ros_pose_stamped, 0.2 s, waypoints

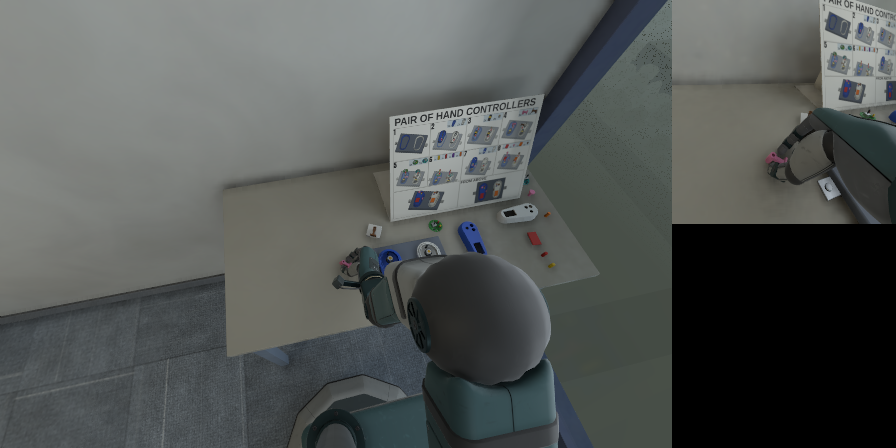R 52 528 17, -43 36 -83, 63 77 1, 8, tips 15 31 125, 15 64 126, 7 44 74. Base. Head 77 60. Camera -45 238 764, 11 48 -87, 98 -22 0
pose: {position: {x: 0.0516, y: 0.5280, z: 0.0173}, orientation: {x: -0.320, y: -0.901, z: -0.101, w: 0.274}}
gripper: {position: 0.0077}
thumb: {thumb_x: 0.0149, thumb_y: 0.0309, thumb_z: 0.1248}
index: {index_x: 0.0153, index_y: 0.0636, index_z: 0.1256}
middle: {middle_x: 0.0066, middle_y: 0.0437, middle_z: 0.0741}
base: {forward: 0.0000, left: 0.0000, turn_left: 0.000}
head: {pan: 1.349, tilt: 1.051}

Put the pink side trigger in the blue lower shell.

pose: {position: {x: 0.0521, y: 0.5281, z: 0.0157}, orientation: {x: -0.320, y: -0.901, z: -0.102, w: 0.275}}
gripper: {position: 0.0042}
thumb: {thumb_x: 0.0150, thumb_y: 0.0336, thumb_z: 0.1242}
index: {index_x: 0.0153, index_y: 0.0605, index_z: 0.1250}
middle: {middle_x: 0.0066, middle_y: 0.0437, middle_z: 0.0740}
base: {forward: -0.0002, left: 0.0000, turn_left: 0.000}
